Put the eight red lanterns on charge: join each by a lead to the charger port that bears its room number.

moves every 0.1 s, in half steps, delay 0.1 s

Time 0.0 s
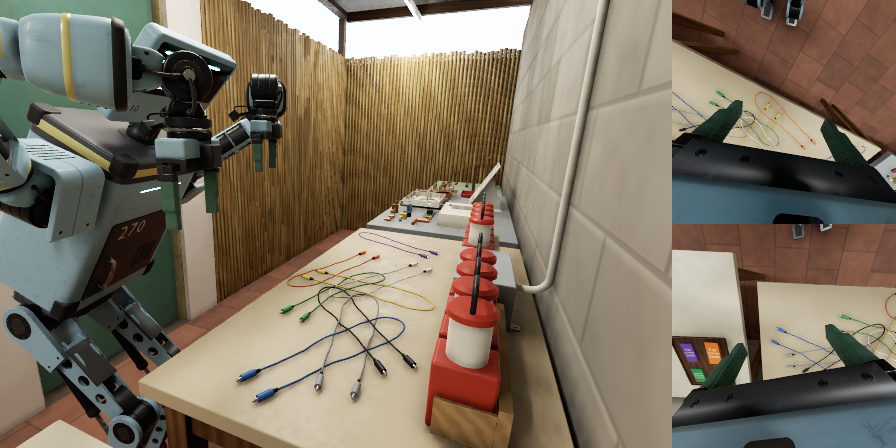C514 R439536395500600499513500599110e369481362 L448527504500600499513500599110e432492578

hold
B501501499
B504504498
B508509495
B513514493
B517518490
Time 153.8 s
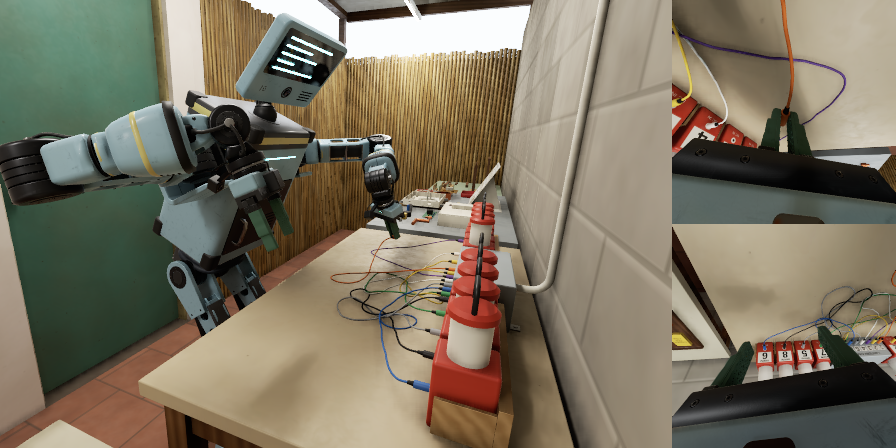C514 R473548408542591493515500599090e377519396 L553585541537591520453499588011e540513602

L607498520498564499500e482496569
L607500520500564500500e482498561
L605500519500564500500e484504551
L604500518500564500500e486504538
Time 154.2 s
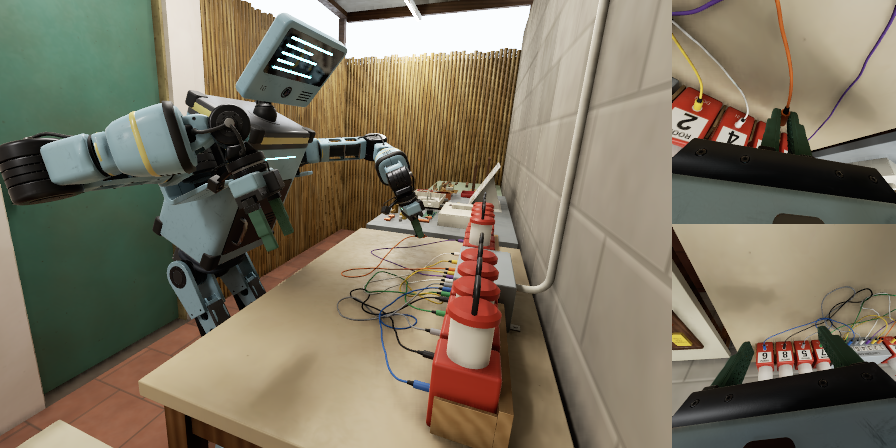C514 R473548408542591493516500599090e377519396 L573585545542591504492500600011e536512616

L599504517498560499500e491506523
L590512514498546499500
L578530509500530500500
L556536503500514500500
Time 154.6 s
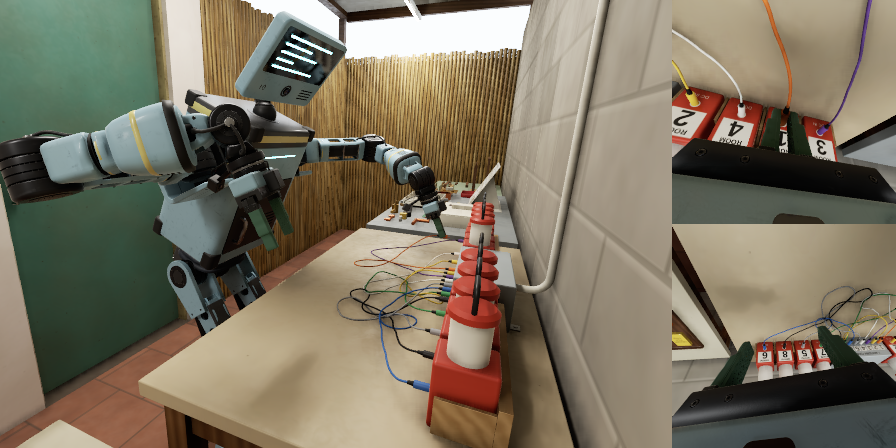C514 R473548408542591493516500599090e377518396 L596587550540591485536500593011e535513621

L536530498
L517518499
L504506500500500500500
hold
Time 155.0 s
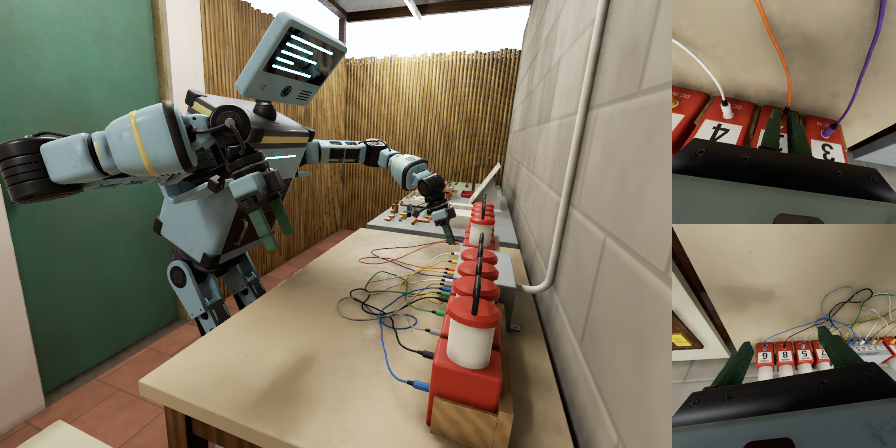C514 R473548408542591493516500599090e377518396 L603592550540590484539500592011e536517617

hold
L508510495
L514518492
L518516490
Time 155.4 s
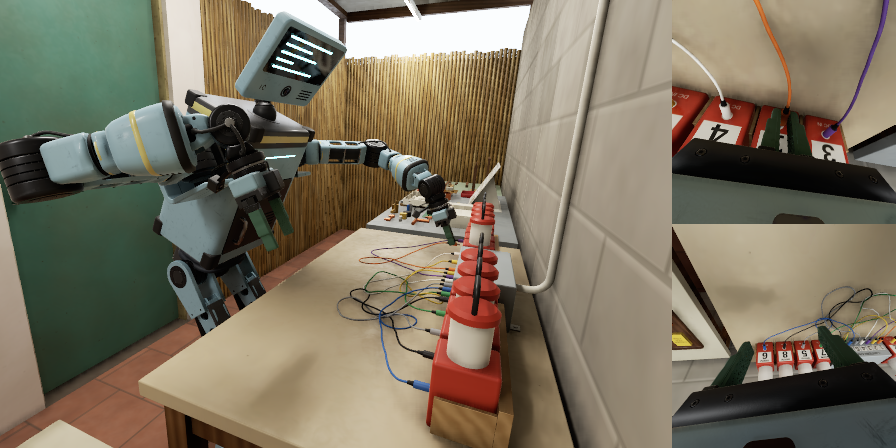C514 R473548408542591493516500599090e377518396 L604593549539591484539500592011e536518616

L521506489
L521500489
L522498490
L525498489498502499500
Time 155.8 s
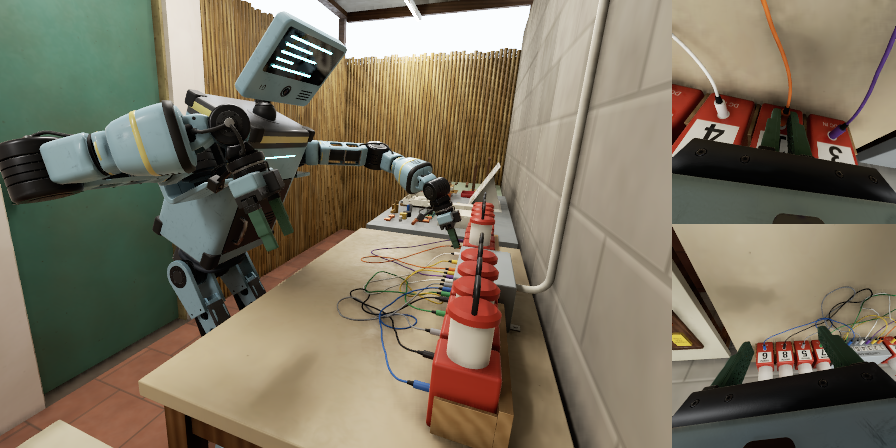C514 R473548408542591493515500599090e377518396 L608595548539591484539499592011e538520612

L525498489
L522498490
hold
hold
